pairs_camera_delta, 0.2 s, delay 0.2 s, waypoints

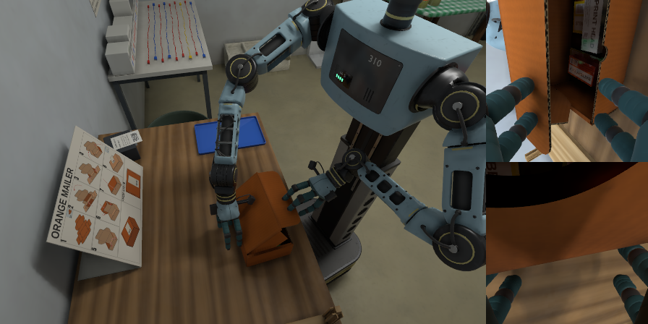R -45 233 908, 4 89 46, 31 43 -85, 89, tips 19 -53 130, 19 53 131, -19 53 131, -19 -53 131. L 159 133 857, -74 59 31, 59 35 73, 56, tips 19 35 131, 19 -37 131, -19 -36 131, -19 35 131. Base. Camera 897, 0 -65 -76

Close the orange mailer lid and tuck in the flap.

R: position x=+0 y=+0 z=-1 rotation rx=-0.2 ry=-0.6 rz=+0.7 grip=+1 thumb thumb_x=-1 thumb_y=+0 thumb_z=+1 index index_x=+0 index_y=+1 index_z=+0 middle middle_x=+0 middle_y=+1 middle_z=+1 ring ring_x=+0 ring_y=+0 ring_z=+0 | L: position x=+6 y=-9 z=-5 rotation rx=+9.1 ry=+20.7 rz=-17.6 grip=-1 thumb thumb_x=+0 thumb_y=+0 thumb_z=+0 index index_x=+0 index_y=+1 index_z=+0 middle middle_x=+0 middle_y=+1 middle_z=+0 ring ring_x=+0 ring_y=+0 ring_z=+0 | base forward=+0 left=+0 turn_left=+0.0
